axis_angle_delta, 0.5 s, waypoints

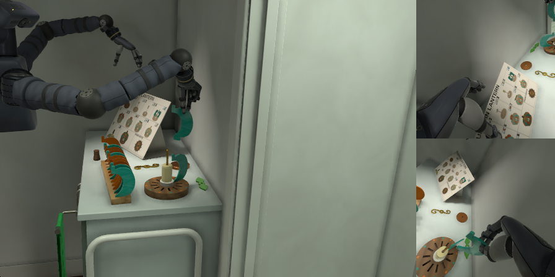R 597 -426 1276, 3 5 -100, 66 75 6, 2, tips 15 38 124, 24 55 125, 6 55 125, -10 42 56, -22 42 51. L 580 220 1361, 1 0 -100, -87 50 -1, 96, tips 15 12 123, 21 -106 124, 4 -106 125, -13 -107 122, -28 -104 102. Base. Camera -3 -1717 1592, 46 84 -28, 88 -46 5

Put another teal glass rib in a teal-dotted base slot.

right position: 0.6 -1.1 -13.0; rotation: -0.56 -0.14 -0.82 1.2; gripper: 0.0; thumb: 0.2 1.1 -0.4; index: -0.2 -0.6 -0.3; middle: 0.0 -0.6 -0.3; ring: 0.0 0.0 0.0; little: 0.1 -0.1 0.0
left position: 0.0 0.0 0.1; thumb: 0.0 0.0 0.0; ring: 0.0 0.0 0.0
base: 0.0 0.0 0.0
